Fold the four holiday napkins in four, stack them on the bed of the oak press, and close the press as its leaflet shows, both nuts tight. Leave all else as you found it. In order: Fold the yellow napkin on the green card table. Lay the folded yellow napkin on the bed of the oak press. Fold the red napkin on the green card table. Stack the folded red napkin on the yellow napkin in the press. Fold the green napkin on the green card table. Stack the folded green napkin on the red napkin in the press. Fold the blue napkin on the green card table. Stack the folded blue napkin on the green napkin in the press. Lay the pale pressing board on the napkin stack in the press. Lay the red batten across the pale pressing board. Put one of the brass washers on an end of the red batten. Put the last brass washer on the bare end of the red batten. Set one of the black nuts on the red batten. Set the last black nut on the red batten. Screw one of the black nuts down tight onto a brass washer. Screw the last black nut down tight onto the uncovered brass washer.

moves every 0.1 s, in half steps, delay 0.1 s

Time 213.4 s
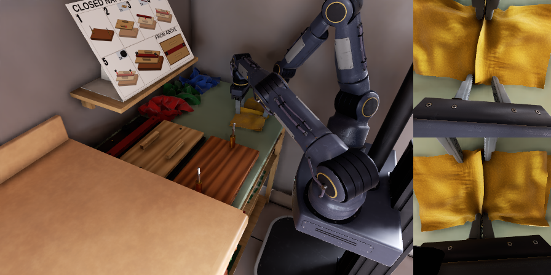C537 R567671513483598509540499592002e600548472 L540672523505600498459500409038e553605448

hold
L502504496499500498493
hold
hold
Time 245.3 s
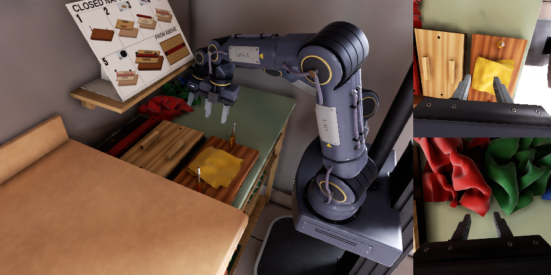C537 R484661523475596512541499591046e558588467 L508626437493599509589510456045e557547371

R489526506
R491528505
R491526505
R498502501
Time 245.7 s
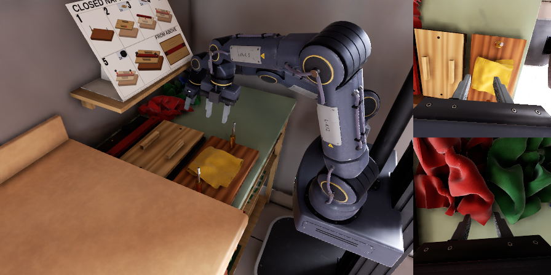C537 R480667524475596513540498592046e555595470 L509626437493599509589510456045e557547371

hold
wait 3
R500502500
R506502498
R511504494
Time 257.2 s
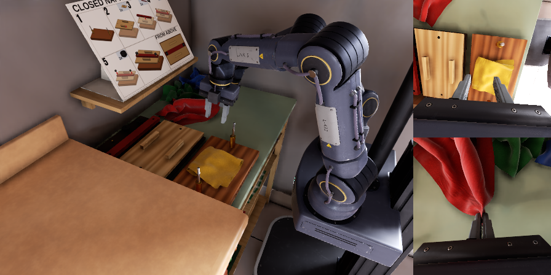C537 R519662519474596512518493598002e576564460 L508626437493599508589510456045e557547371

R585496505499486488500e529474508
R589502514497486487500
R590504521496484488500
R591504523497484490500
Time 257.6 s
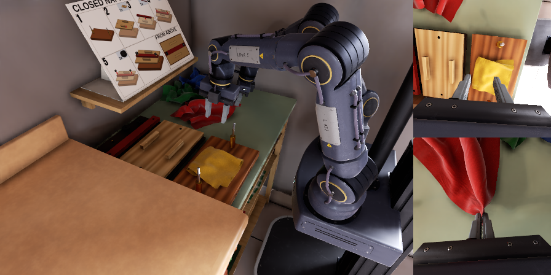C537 R537661520481598508508493599002e583557463 L508626437493599509589510456045e557547371

R590506521497484490500
R592506520499484488500
R592504520497484487500e524488527
R589504520496486488500e520490525
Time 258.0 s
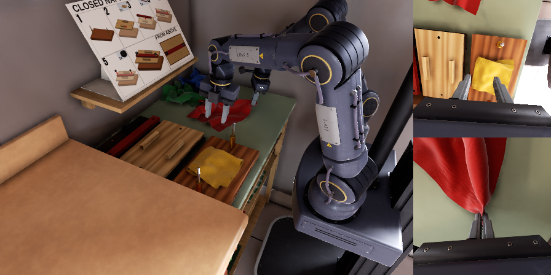C537 R556663525487599504495495600002e591552470 L508626437493599508589510456045e557547371

R593504522496484488500e522490528
R593504522497484490500
R592506520497484490500
R583504519497486490500
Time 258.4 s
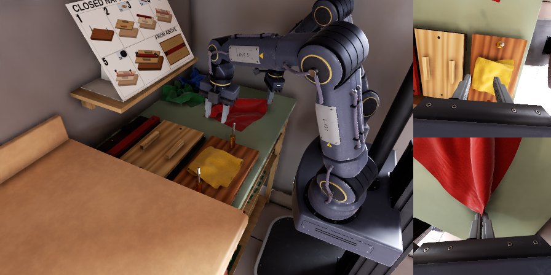C537 R575664529495600501483499599002e596550477 L508626437493599508589510456045e557547371

R554502511499492493500
R521500504
hold
hold
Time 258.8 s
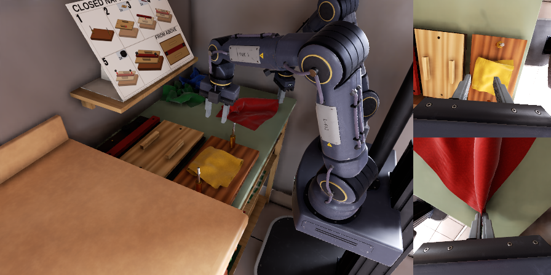C537 R586665532500600499477501597002e600549481 L508626437493599508589510456045e557547371

R502498499
hold
L514500515500496500500
L535502541500490497500
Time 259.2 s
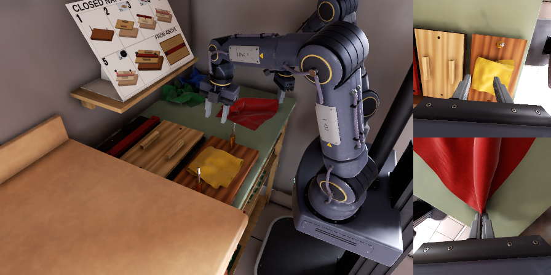C537 R586665532500600500477500597002e600549480 L509626438493599508590510457045e557547371

L552504564499484496500
L558504569499482496500
L560504570500482497500
L558504571500482497500
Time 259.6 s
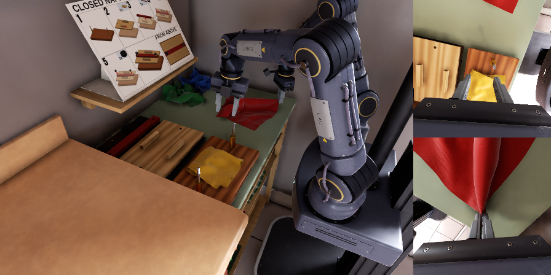C537 R586665532500600500477500597002e600549480 L519627451495600507594507467045e556547378

L557504570501482494500
L557506567501482494500
L557514567499482496500
L553532565498480497500
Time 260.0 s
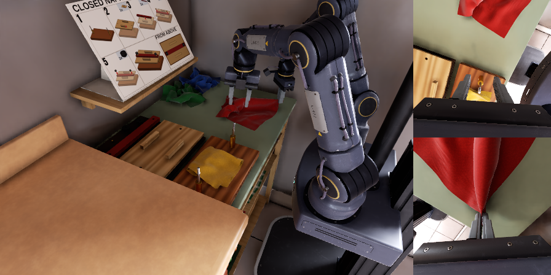C537 R586665532500600500477500597002e600549480 L531628466497600507598504480045e556548389

L553546565498478497500
L553550565499478496500
L553550565499478496500
L553550565496478495500
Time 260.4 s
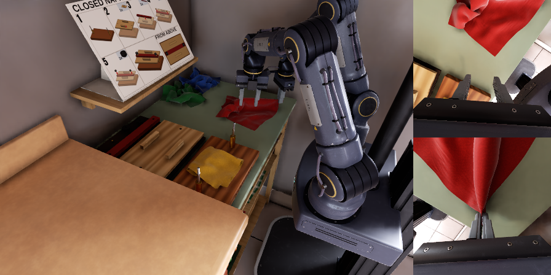C537 R586665532500600500477500597002e600549480 L542638480499600504600501496045e558552403

L544556554498480497497
L527564532497484500497
L516572518498486501500
L511574514498488501500
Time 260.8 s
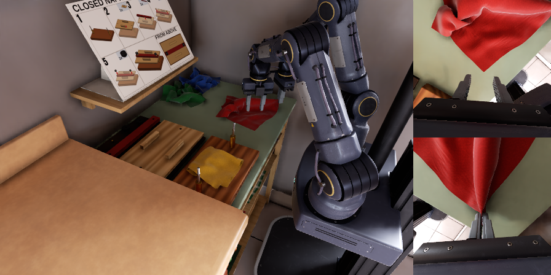C537 R586665532500600500477500597002e600549480 L550651490500600501600499510042e560558418

L510558510498490501500
L505528504
hold
hold
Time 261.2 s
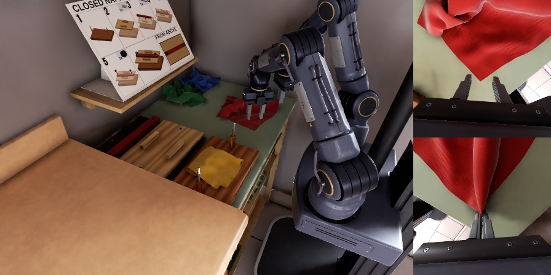C537 R586665532500600499477500597002e600549480 L551661492500600500599500515042e561563425

hold
hold
L499498496
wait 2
L500498497
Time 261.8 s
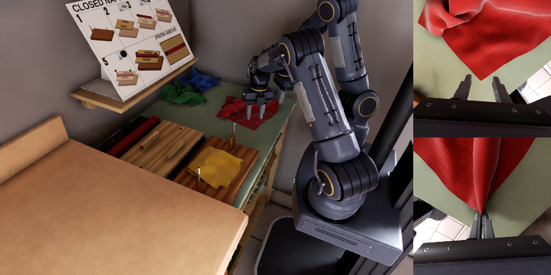C537 R586665532500600499477501597002e600549480 L551661492500600500599500515042e560563424

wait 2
L502514499
L502532499500502500500
L500540497
L502538499
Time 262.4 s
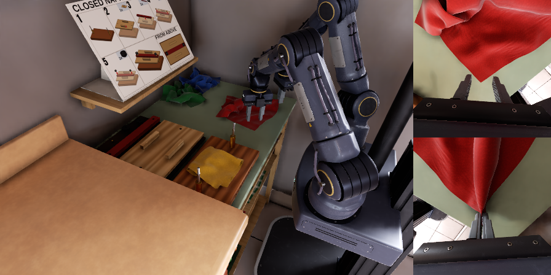C537 R586665532500600499477500597002e600549480 L551664492500600500599500515042e560564426

L502528499
L502518499
L500512497
L500510497
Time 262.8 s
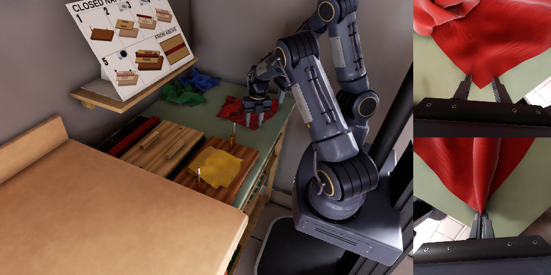C537 R586665532500600499477500597002e600549480 L551670492500600500599500514042e559567428

hold
hold
L502502499500500500493
hold
L500502497500500500493
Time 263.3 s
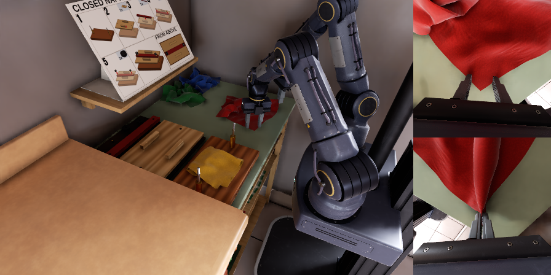C537 R586665532500600499477500597002e600549480 L551672492500600500599500514042e559567429

hold
L500502497500500500494
hold
hold
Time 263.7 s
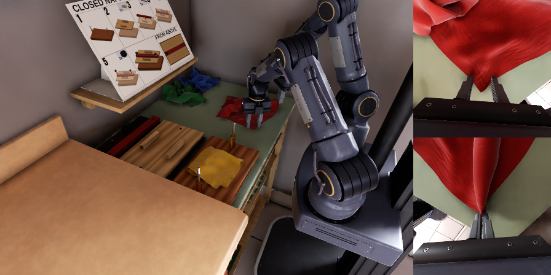C537 R586665532500600499477500597002e600549480 L551672492500600500599500514035e559567429

hold
L500502497500500500493
hold
hold
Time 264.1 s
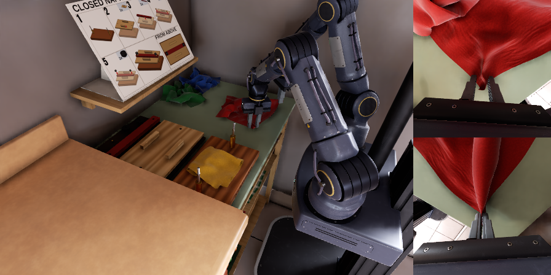C537 R586665532500600499477501597002e600549480 L551672492500600500599500514023e559567429

hold
L500502497500500500495
hold
L502502496500500500493
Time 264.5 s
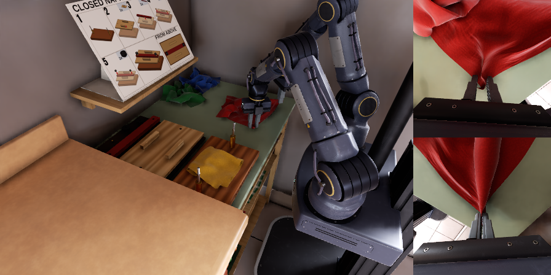C537 R586665532500600499477501597002e600549480 L551672492500600500599500514018e559567429

hold
hold
hold
L500502497499500498497
L500502497499500498497
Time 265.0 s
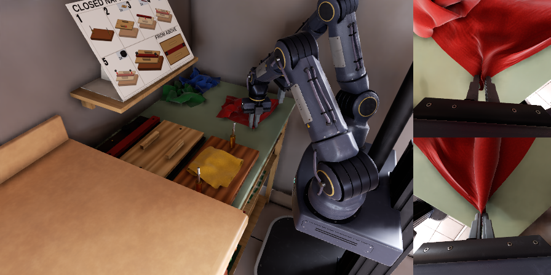C537 R586665532500600499477501597002e600549480 L551672492500600500599500515007e559567428

L500502497500500500497
hold
L502502496498500501506
hold
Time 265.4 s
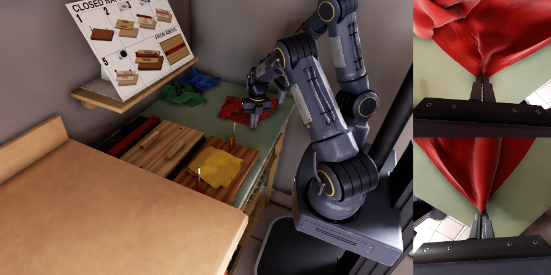C537 R586665532500600499477501597002e600549480 L551672492500600500599500515002e559567429

L500502497500500500495
hold
hold
hold
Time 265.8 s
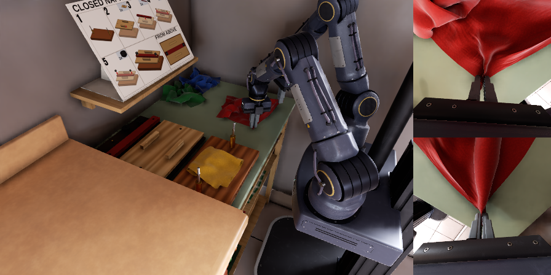C537 R586665532500600499477501597002e600549480 L551672492500600500599500515006e559567429

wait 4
L499500496
hold
hold
hold
R492476499504488499500 L502468483500508503500
R482452499509476498500e516488465 L505436471501514504500
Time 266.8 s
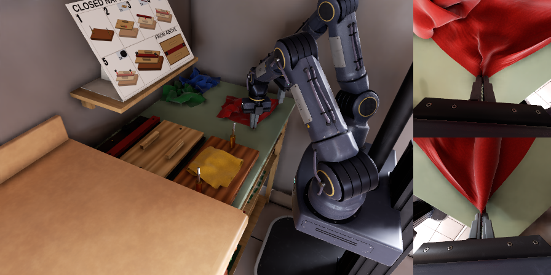C537 R586665532500600499477501597002e600549480 L551672492500600500599500515002e559567429

R476442498510472500500e521486461 L507420467501518504500
R476444498510472500500 L507422467499518506500
R476442501509472498500 L506420468499516506500
R480440500509472498500 L505420468501516504500
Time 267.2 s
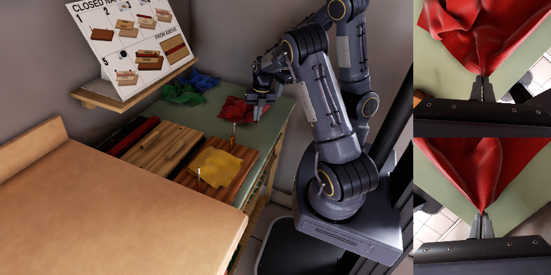C537 R582654532500600505459495591002e605546473 L552657487497600501600503503002e561559419

R494434499507474499500 L508422474501518504500
R510426500506474501500e556484474 L511422479498518504500
R519420498506476501500 L515422483496518505500
R520422497504478499500 L513424485498516504500
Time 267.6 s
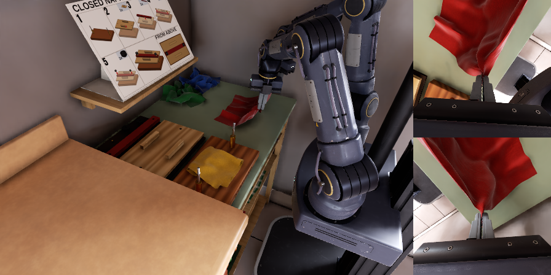C537 R580641532498600509442492581002e615542468 L554641482495600503599505491002e564552408

R520422497504476499500 L513422485498516504500
R520420497504476499500 L512420483498518504500
R520420497504476499500 L512422483498518504500
R525420496504476499500 L517422482498518504500
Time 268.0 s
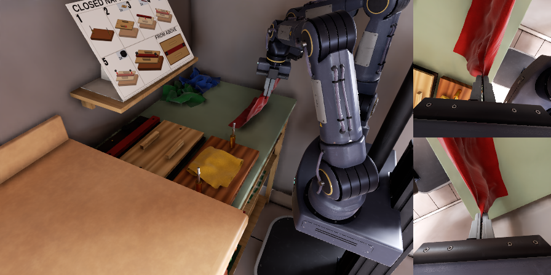C537 R583625531496599510429490570002e627541463 L557625480493600504597508479002e566548401

R535426490503478498500 L528428478496516505500
R548430483503480498500 L541432471495516504500
R554432478505482496500 L548434468497516502500
R554434478505482496500 L548436468496516501500
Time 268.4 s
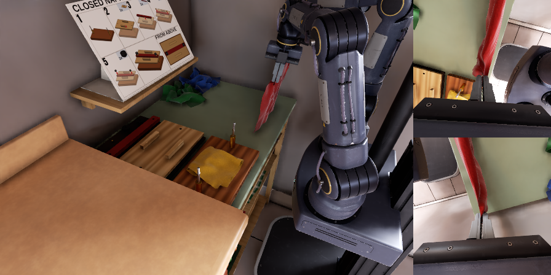C537 R589609528494599511418489557002e634541455 L563609477491599505594510467002e569546395

R554434478502480496500 L550434469496516501500
R551438481502482496500 L546440472496514501500
R534460489503488498500 L530462480497510502500
R515484496
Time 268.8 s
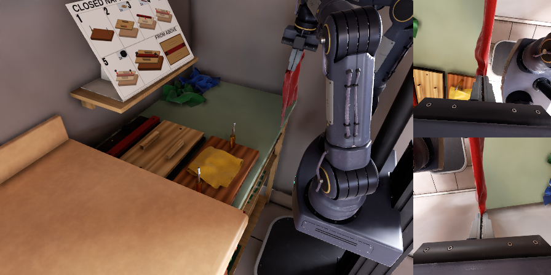C537 R600596523494599511411490545002e638542447 L573596472491599506590510457002e572544391

hold
hold
hold
R504498502
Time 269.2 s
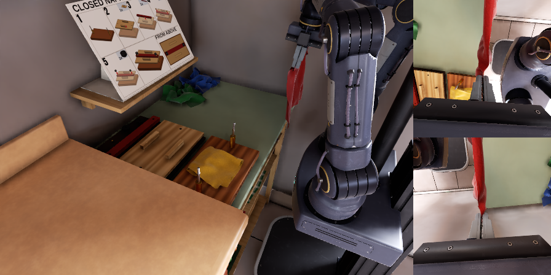C537 R601594522494599511410490543002e638543446 L575595471491599506589510455002e573543390

hold
hold
hold
hold
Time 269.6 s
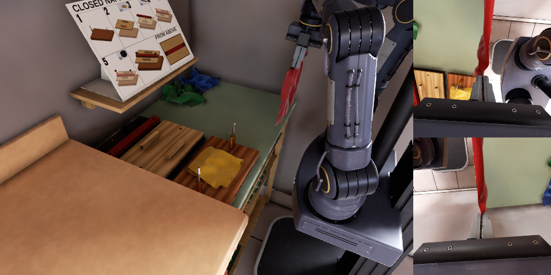C537 R601594522494599511410490543002e638543446 L575595471491599506589510455002e573543390

hold
hold
hold
hold
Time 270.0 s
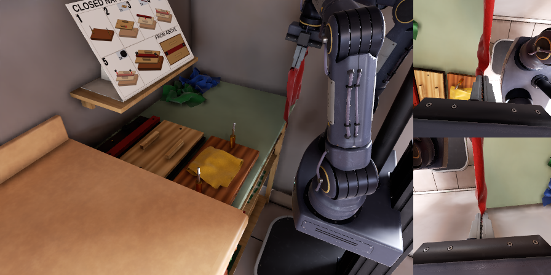C537 R601594522494599511410490543002e638543446 L575595471491599506589510455002e573543390

hold
hold
hold
hold
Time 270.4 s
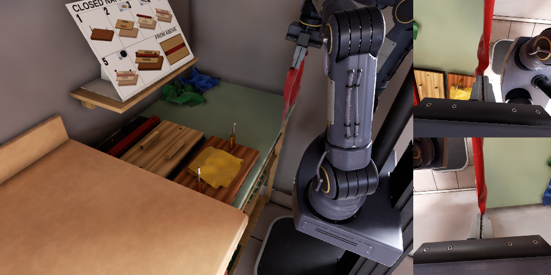C537 R601594522494599511410490543002e638543446 L575595471491599506589510455002e573543390

hold
hold
hold
hold
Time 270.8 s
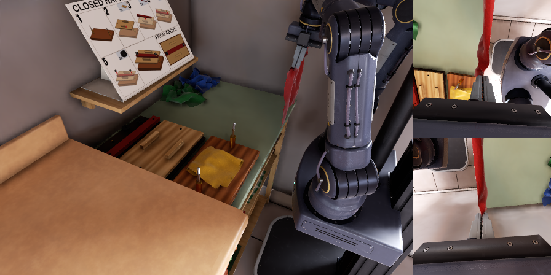C537 R601594522494599511410490543002e638543446 L575595471491599506589510455002e573543390

hold
hold
hold
hold
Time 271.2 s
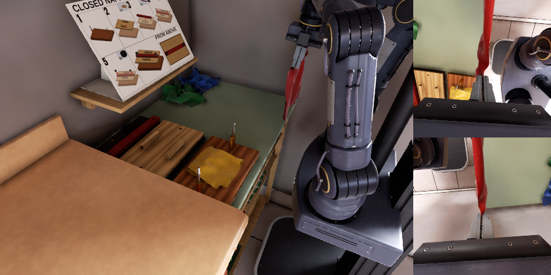C537 R601594522494599511410490543002e638543446 L575595471491599506589510455002e573543390

hold
hold
hold
hold
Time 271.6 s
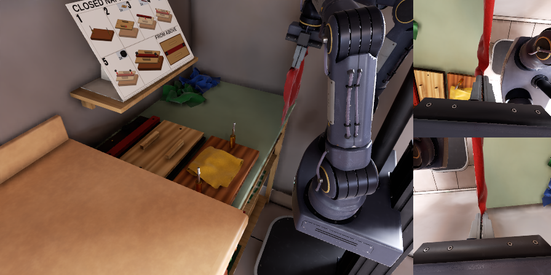C537 R601594522494599511410490543002e638543446 L575595471491599506589510455002e573543390

hold
hold
hold
hold
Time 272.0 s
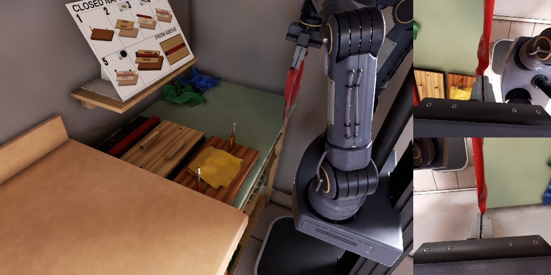C537 R601594522494599511410490543002e638543446 L575595471491599506589510455002e573543390

hold
hold
R518512497502502496500 L511514489496498498500
R531528488499502493500 L527528482494498495500
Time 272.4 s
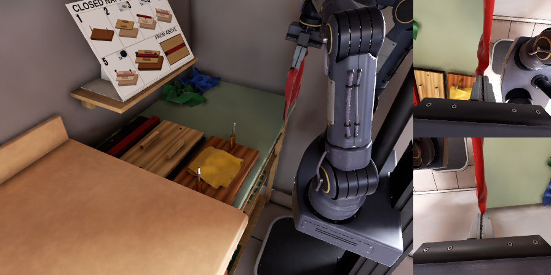C537 R601594522494599511410490543002e638543446 L575595471491599506589510455002e573543390

R539534485499502493500e482506471 L533534477491500495500
R537538486501502492500e470508468 L531540478492500496500
R527552492501502492500e472504481 L519554485494498495500
R512566499499502493500 L507568489495498494500
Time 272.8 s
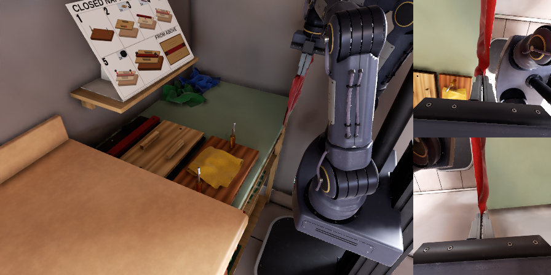C537 R608601519499600509410495544002e635544440 L581601468495600502589506456002e573543389

R507576502498502491500 L499578493495500494500
R505576504499500493500 L499580493494500495500e498504517
R504574502499500493500 L499578493494500495500
R504576502499500493500 L501578492494500495500
